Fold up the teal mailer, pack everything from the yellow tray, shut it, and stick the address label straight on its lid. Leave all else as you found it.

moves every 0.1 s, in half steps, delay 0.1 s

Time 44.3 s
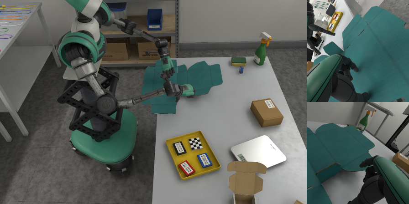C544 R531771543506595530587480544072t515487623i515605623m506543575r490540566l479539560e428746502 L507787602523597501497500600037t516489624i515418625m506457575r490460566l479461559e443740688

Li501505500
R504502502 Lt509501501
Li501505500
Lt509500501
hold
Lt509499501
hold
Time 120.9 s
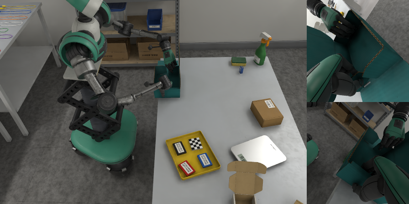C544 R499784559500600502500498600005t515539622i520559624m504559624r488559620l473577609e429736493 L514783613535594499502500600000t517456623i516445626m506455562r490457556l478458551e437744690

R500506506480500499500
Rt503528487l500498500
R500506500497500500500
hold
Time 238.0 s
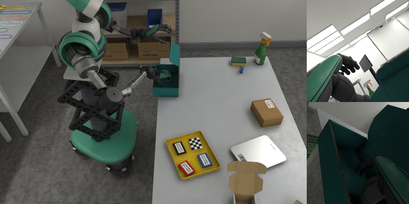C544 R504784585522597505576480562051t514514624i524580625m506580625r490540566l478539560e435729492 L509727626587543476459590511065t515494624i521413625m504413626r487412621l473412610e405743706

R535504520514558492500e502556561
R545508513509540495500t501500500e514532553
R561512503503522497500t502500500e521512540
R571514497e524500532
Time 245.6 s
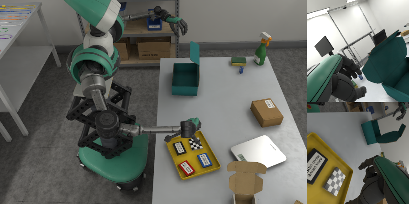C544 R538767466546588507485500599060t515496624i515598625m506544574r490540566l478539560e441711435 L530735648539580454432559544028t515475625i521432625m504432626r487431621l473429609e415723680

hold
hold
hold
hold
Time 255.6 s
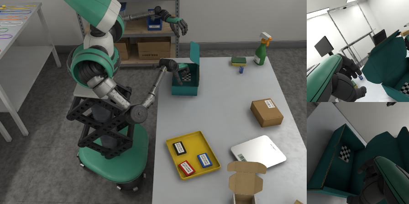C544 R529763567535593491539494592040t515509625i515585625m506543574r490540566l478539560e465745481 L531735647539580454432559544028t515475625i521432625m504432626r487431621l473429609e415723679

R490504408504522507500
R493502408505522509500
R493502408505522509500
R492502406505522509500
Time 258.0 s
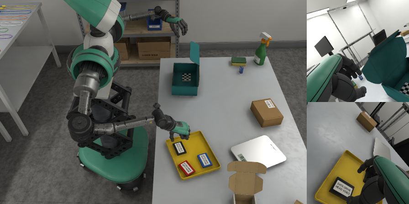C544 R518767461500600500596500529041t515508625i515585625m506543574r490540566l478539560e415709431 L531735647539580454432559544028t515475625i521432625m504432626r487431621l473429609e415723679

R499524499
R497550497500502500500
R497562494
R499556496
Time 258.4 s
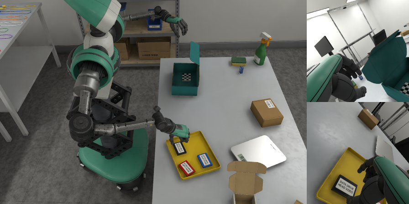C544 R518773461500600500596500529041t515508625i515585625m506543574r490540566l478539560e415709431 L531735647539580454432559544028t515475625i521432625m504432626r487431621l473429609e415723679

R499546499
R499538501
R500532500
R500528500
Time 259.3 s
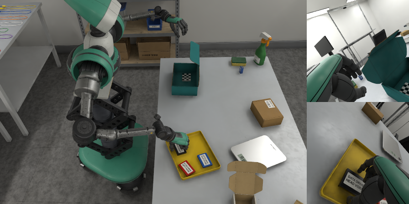C544 R518786460500600500596500528041t515508625i515585625m506543574r490540566l478539560e416717433 L531735647539580454432559544028t515475625i521432625m504432626r487431621l473429609e415723679

Rt500511500i500488500
R499500499t500510500i500489500
Rt500509500i500499500
Rt501503499i501494499r500500499l501500499
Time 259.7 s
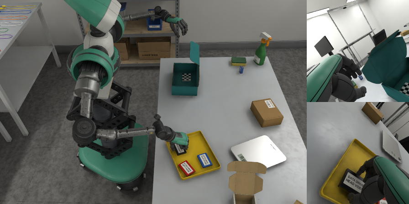C544 R518786460500600500596500528030t515515625i515577626m506543574r490540566l478539560e416716433 L531735647539580454432559544028t515475625i521432625m504432626r487431621l473429609e415723679

Rt501509498i501487498m500500497r500500497l501500497
Rt501513497i502480496
Rt501515498i502483497m500500497r500500497
Rt501519497i502482496m500500497r500500497l501500497
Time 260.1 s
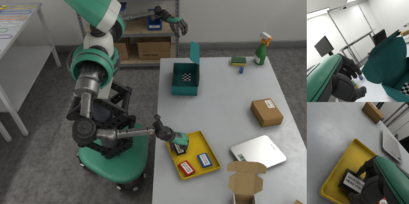C544 R518786460500600500596500528029t515515624i515575625m506543572r490540564l479539558e416716433 L531735647539580454432559544028t515475625i521432625m504432626r487431621l473429609e415723679

Rm500500497
Rm500500497r500500497
Rm500500497r500500497l500500498
hold
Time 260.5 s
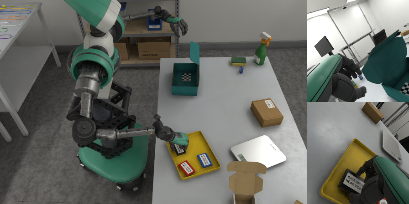C544 R518786460500600500596500528029t515515624i515574625m506543568r490540561l480539555e416716433 L531735647539580454432559544028t515475625i521432625m504432626r487431621l473429609e415723679

R497496500m500500497r500501497l500500498
R497484500
R500470500
R501458499m500501498r499501499l500501499
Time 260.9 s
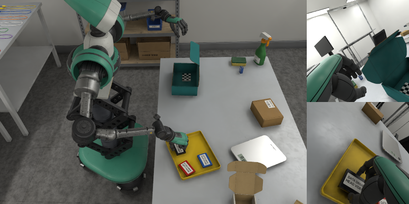C544 R517785460500600500596500528029t515515624i515574625m506544565r490541558l479539553e416715432 L531735647539580454432559544028t515475625i521432625m504432626r487431621l473429609e415723679

R500452500
R500444500
R501444501m500501499r500501499l500501499
R500462500e496490498
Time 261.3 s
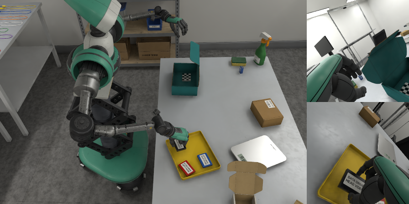C544 R518775460500600500596500528029t515515624i515574625m506544563r490541557l479540552e415708431 L531735647539580454432559544028t515475625i521432625m504432626r487431621l473429609e415723679

hold
hold
hold
hold
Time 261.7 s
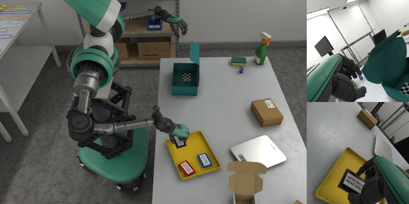C544 R518771460500600500596500528030t515515624i515574625m506545562r490542556l478541551e415707430 L531735647539580454432559544028t515475625i521432625m504432626r487431621l473429609e415723679

R502496526500502500500
R503496550500504500500
R504494560500506500500e523490498
R504494560500506500500e512542507
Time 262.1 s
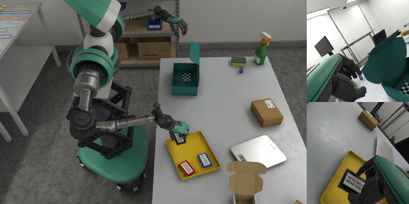C544 R518770466500600499596500527030t515515624i515574625m506545562r490542556l478541551e418703430 L531735647539580454432559544028t515475625i521432625m504432626r487431621l473429609e415723679

R506494577501506499500e512588519
R506492604500508500500
R508490629500512500500
R512486642500512500500
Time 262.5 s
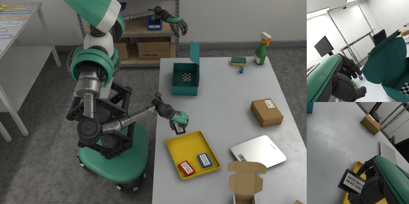C544 R519769484500600500598500521030t515515624i515574625m506545562r490542556l478541551e421718433 L531735647539580454432559544028t515475625i521432625m504432626r487431621l473429609e415723679

R512486642500512500500
R511486640499512499500
R510486639499512499500
R510486639500512500500
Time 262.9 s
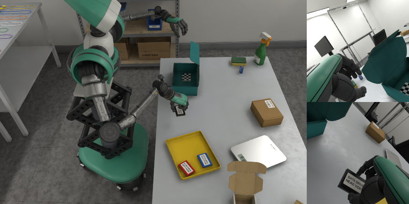C544 R522766513500600500599500512030t515515624i515574625m506545562r490542556l478541551e437739449 L531735647539580454432559544028t515475625i521432625m504432626r487431621l473429609e415723680

R510488639500512500500e587534602
R508488640501512499500e583520606
R510488639501512499500e574512614
R510488639500512500500e565508625
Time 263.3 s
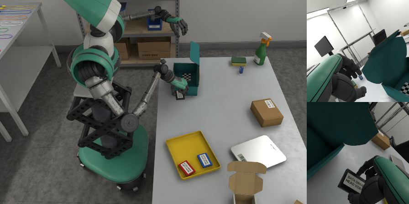C544 R524764541500600500600500504030t515515624i515574625m506545562r490542556l478541551e455748470 L531735647539580454432559544028t515475625i521432625m504432626r487431621l473429609e415723680

R511488638500512500500e555496626
R508492635501512499500e544488623
R512504621501510499500
R514524597501508499500
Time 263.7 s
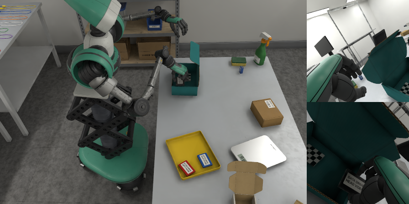C544 R526762569500600500600500495030t515515624i515574625m506545562r490542556l478541551e466747495 L531735647539580454432559544028t515475625i521432625m504432626r487431621l473429609e415723680

R520546566500506500500
R527568535e503496524
R531576512e501500501
R528572498501500499500e497504494
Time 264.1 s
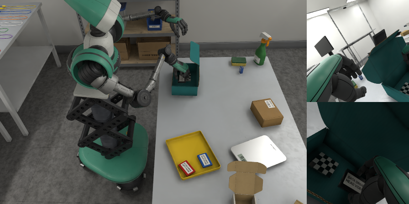C544 R530773581500600499600500491030t515515624i515574625m506545562r490542556l478541551e469745509 L531735647539580454432559544028t515475625i521432625m504432626r487431621l473429609e415723679

R521562496
R514550495
R506534497t500510499i501490499
Rt500501500i500499500
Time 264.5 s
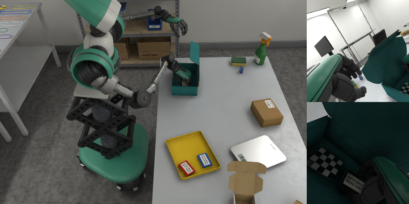C544 R534784581500600499600500491030t515515624i515574625m506545562r490542556l478541551e468746509 L531735647539580454432559544028t515475625i521432625m504432626r487431621l473429609e415723679

Rt500499500i500501500
R500496500t500498500i500501500
Rt500498500i500502500
R500496500t500498500i500502500
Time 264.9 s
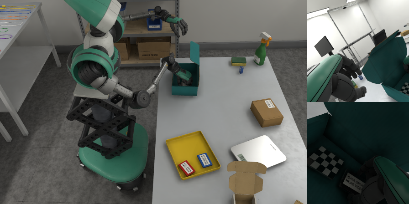C544 R535785581500600499600500491033t515513624i515577625m506545562r490542556l478541551e467747509 L531735647539580454432559544028t515475625i521432625m504432626r487431621l473429609e415723679

R500496500t500495500i500507500m500499504r500499502l500499502
Rt500497500m500499506r500498506l500498505
Rl500499504
Rm500500506
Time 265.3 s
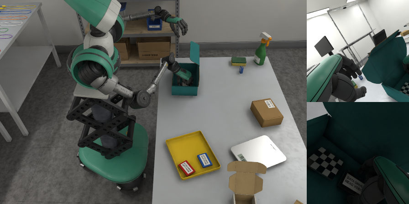C544 R535785581500600500600500491039t514509624i515583625m506544567r490540560l478539554e467747509 L531735647539580454432559544028t515475625i521432625m504432626r487431621l473429609e415723679

Rm500500505r500500502l501500502
R494484500m500499505r500500502
R482450501t500501500r500500502
R472420499t500495500i500506500r500500502l500500502
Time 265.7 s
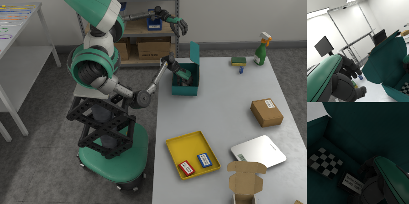C544 R534783581500600500600500491039t515509624i515584625m506544573r490540563l479539557e467746509 L531735647539580454432559544028t515475625i521432625m504432626r487431621l473429609e415723679

R466406493500502500500t500490500i500511500r500500502
R465410475499508501500t500486500i500514500r500500502l500500502e513488488
R469422449497514503500
R479438421496518504500
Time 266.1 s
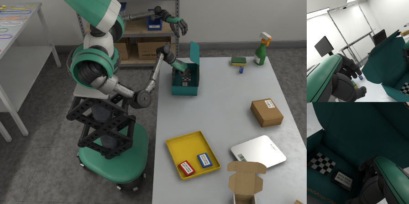C544 R527765578500600500599500488057t515498625i515597626m506543574r490540565l478539559e469745507 L531735647539580454432559544028t515475625i521432625m504432626r487431621l473429609e415723679

R491458399494524505500
R510474384494528505500e502496443
R534490381493530507500e519472427
R552498383491530505500e527456423
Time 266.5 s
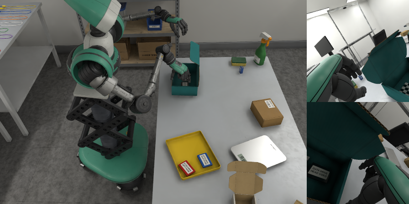C544 R526757558497600497596502471061t514495624i515599625m506543574r490540566l478539559e469745498 L531735647539580454432559544028t515475625i521432625m504432626r487431621l473429609e415723679

R559502387493530504500e518462437
R552504394496528504500e503480451
R536506401496526504500
R522508403494524503500
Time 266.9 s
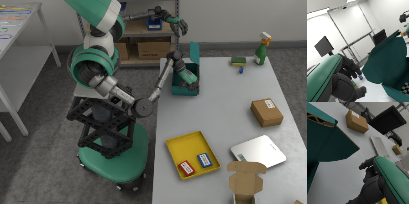C544 R537758535493600494588504452061t515495624i515599625m506543574r490540566l478539559e473738485 L531735647539580454432559544028t515475625i521432625m504432626r487431621l473429609e415723679

R515508404494522503500
R512510407494520503500
R510508408494520503500
R510508408494520503500
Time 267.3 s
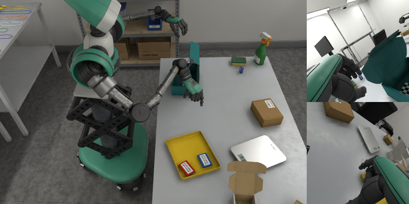C544 R540760516489599492579504439061t515495624i515599625m506543574r490540566l478539559e470738476 L531735647539580454432559544028t515475625i521432625m504432626r487431621l473429609e415723679

R509508410496522504500e486488461
R509510410496522504500
R510508408496520501500
R509510407494520503500
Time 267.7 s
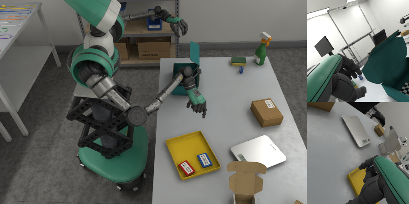C544 R542761497486599491569504428061t515495624i515599625m506543574r490540566l478539559e467736469 L531735647539580454432559544028t515475625i521432625m504432626r487431621l473429609e415723679

R509508407494520503500
R510508408496522504500
R510508408497522503500
R510508408496520501500
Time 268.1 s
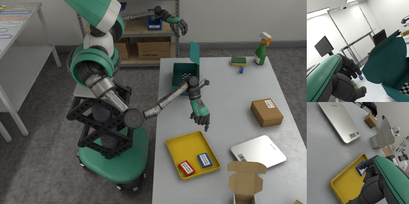C544 R544763478482598491558503418061t515495624i515599625m506543574r490540566l478539559e464734464 L531735647539580454432559544028t515475625i521432625m504432626r487431621l473429609e415723679

R509508407494520503500e496482479
R509508407494520503500
R510508408494522503500
R510508408496522501500
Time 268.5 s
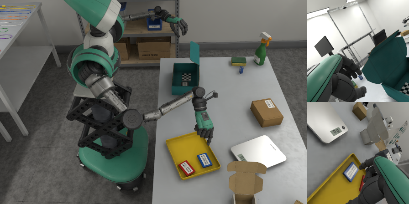C544 R545765459478597491545502411061t515495624i515599625m506543574r490540566l478539559e464731460 L531735647539580454432559544028t515475625i521432625m504432626r487431621l473429609e415723679

R509508410496520501500
R505506424496516501500
R503502459
hold
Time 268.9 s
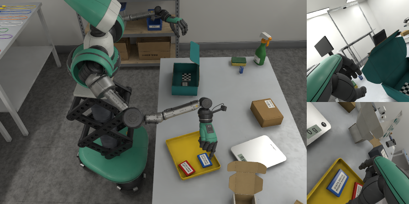C544 R547767442476597492533500406061t515495624i515599625m506543574r490540566l478539559e465728459 L531735647539580454432559544028t515475625i521432625m504432626r487431621l473429609e415723679

hold
hold
R500500500
R500512500500502500500t500502500i500498500
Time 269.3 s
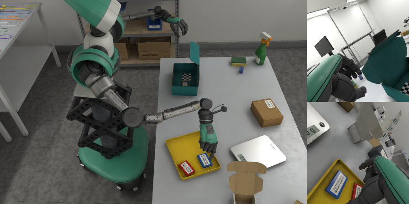C544 R547767442476597491533500406061t515495624i515599625m506543574r490540566l478539559e465728459 L531735647539580454432559544028t515475625i521432625m504432626r487431621l473429609e415723679

R501536501500504500500t500507501i500493501m500500499r500500499l500500499
R503556503499506501500t500502500i500498500m500500501r500501500l500500501
R501560501499506501500t500499500i500501500r500500501
R501554501500504500500r500500501
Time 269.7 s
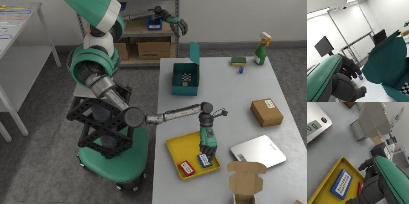C544 R548775442475596492530500405055t515499625i515595626m506543574r490540566l478539559e466729461 L531735647539580454432559544028t515475625i521432625m504432626r487431621l473429609e415723679

R500544500501504499500
R501536501
R500530500
R500524500
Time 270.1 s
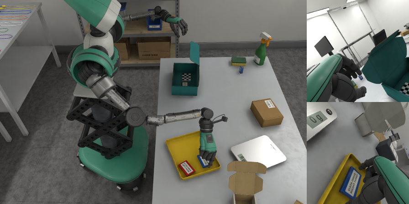C544 R548784443475597493528500404059t514496625i515597626m506543575r490540566l478539560e467732464 L531735647539580454432559544028t515475625i521432625m504432626r487431621l473429609e415723679

hold
hold
hold
Rt500504500i500496500
Rt500510500i500491500
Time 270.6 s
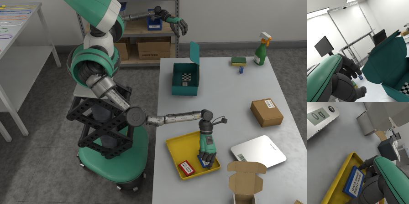C544 R548786443475597493528500404059t515496625i515597626m506543575r490540566l478539560e467733465 L531735647539580454432559544028t515475625i521432625m504432626r487431621l473429609e415723679

Rt500511500i500490500
Rt500507500i500495500
Rt500502500i500497500m500500499r500500499l501500499
Rt501509501i501491501m500500497r500500497l501500497
Rt501516500i501484500
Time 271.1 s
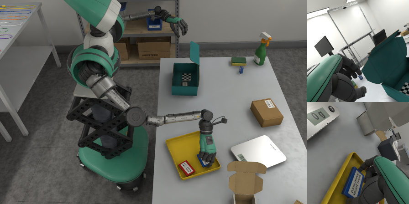C544 R548786443475597493528500404048t515504625i515590626m506543574r490540566l479539559e467733465 L531735647539580454432559544028t515475625i521432625m504432626r487431621l473429609e415723679

Rm500500497r500500497
R499500499t501517499i501484499m500500497r500500497l501500497
R500500497i501484499m500500497r500500497
Rm500500497r500500497
Rm500500497r500500497l500500498
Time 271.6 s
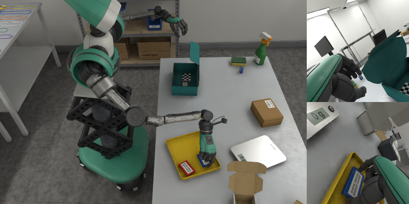C544 R548786442475597493528500404046t515504625i515588626m506543570r490540561l479539555e467732465 L531735647539580454432559544028t515475625i521432625m504432626r487431621l473429609e415723679

R501500499
Rm500500497r500501497l500500498
R500494497
R499480499t500517500m500500497l500501498
R500466500e500486486
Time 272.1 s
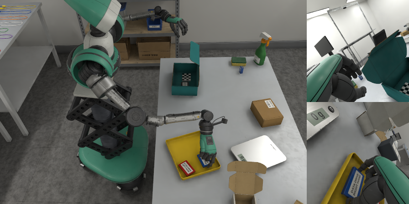C544 R548786442475597493528500404046t515505625i515588625m506543565r491540558l479539553e467732465 L531735647539580454432559544028t515475625i521432625m504432626r487431621l473429609e415723679

R500454500i501484500m500501498r499501499
R500446500
R500442500m500502499r499501499l500501500
R500450500
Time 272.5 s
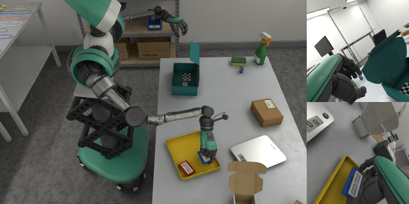C544 R548777442475597493528500404046t515505625i515589626m506544563r490541557l479540551e467730462 L531735647539580454432559544028t515475625i521432625m504432626r487431621l473429609e415723679

hold
R500492500r500502499
hold
hold
